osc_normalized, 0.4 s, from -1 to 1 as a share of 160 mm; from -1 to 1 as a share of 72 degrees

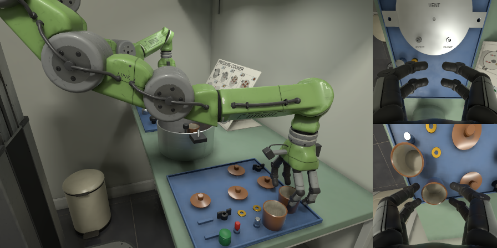R 626 -319 60, 0 0 -100, 15 99 0, 60, tips 19 -38 146, 18 38 147, -18 38 147, -18 -38 146. L 503 531 146, 0 0 -100, 100 -1 0, 24, tips 18 20 131, 18 -20 131, -18 -20 131, -18 20 131. Base. Camera 225 -689 465, 28 87 -41, 95 -31 -1

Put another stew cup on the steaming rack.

[0.003, 0.000, -0.036, 0.000, 0.000, 0.000, 0.28, 0.000, 0.031, 0.000, 0.000, -0.034, 0.000, 0.000, -0.034, 0.000, 0.000, 0.034, 0.000, 0.000, 0.000, 0.000, 0.000, 0.000, 0.000, 0.62, 0.000, 0.000, 0.000, 0.000, 0.000, 0.000, 0.000, 0.000, 0.000, 0.000, 0.000, 0.000, 0.000, 0.000, 0.000]
